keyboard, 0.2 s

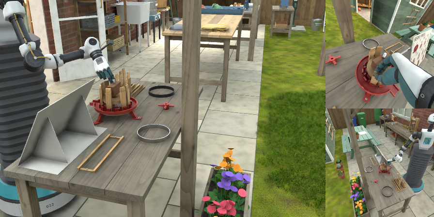R -280 565 1689, 37 93 6, 24 -3 -97, 2, tips 15 37 125, 24 54 126, 7 54 126, -10 42 57, -22 41 52. Base. Camera 1509, 0 40 92, 100 1 0

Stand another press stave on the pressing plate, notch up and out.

> w1 x2 thumb -1 -7 2 index 1 4 1 middle 0 4 2
